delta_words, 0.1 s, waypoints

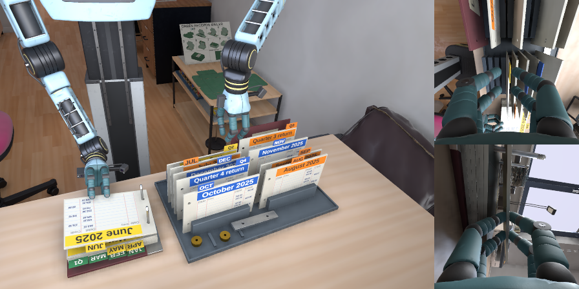R -276 630 599, 35 -1 -94, 13 -99 6, 0, tips 19 -6 130, 19 9 131, -19 8 130, -19 -6 130. L 70 489 726, 0 100 0, 42 0 -91, 16, tips 19 16 131, 19 -16 131, -19 -16 131, -19 16 131. Base. Camera 1438, 4 59 81, 100 -6 0

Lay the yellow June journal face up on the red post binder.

R right 1 tipnear 1t500523486i500462471m500463472r500534473 L right 2 down 6 away 2 tipaway 0 open 1t500500499i500501499m500499500r500500499 B500500500
